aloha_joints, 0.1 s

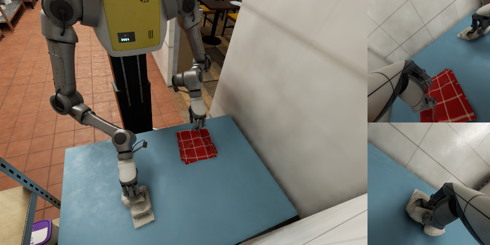R joints 3 20 -39 92 -38 -54 75, 570 -208 871, 33 -9 -94, 91 -23 34, 6, tips 16 38 135, 26 60 136, 7 61 135, -11 55 132. L joints -2 30 -45 133 -7 -82 45, 417 161 973, 0 0 -100, -99 14 0, 28, tips 15 -28 134, 25 -73 136, 7 -73 135, -11 -73 132. Torso joints 929. Base. Camera 872 -219 1642, -54 38 -75, 48 87 10
[-0.038, 0.522, -0.786, 2.320, -0.115, -1.433, 0.787, 0.27, 0.015, -0.028, 0.134, 0.025, -0.073, 0.136, 0.007, -0.073, 0.135, -0.011, -0.073, 0.132, 0.046, 0.352, -0.686, 1.606, -0.661, -0.949, 1.317, 0.06, 0.016, 0.038, 0.135, 0.026, 0.060, 0.136, 0.007, 0.061, 0.135, -0.011, 0.055, 0.132, 0.929, 0.000, 0.000, 0.000]

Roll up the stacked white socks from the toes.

[-0.040, 0.522, -0.787, 2.320, -0.117, -1.431, 0.787, 0.28, 0.015, -0.028, 0.134, 0.025, -0.073, 0.136, 0.007, -0.073, 0.135, -0.011, -0.073, 0.132, 0.135, 0.394, -0.681, 1.714, -0.349, -1.119, 1.126, 0.00, 0.018, 0.056, 0.129, 0.024, 0.049, 0.131, 0.006, 0.057, 0.133, -0.011, 0.054, 0.131, 0.930, 0.000, 0.000, -0.001]
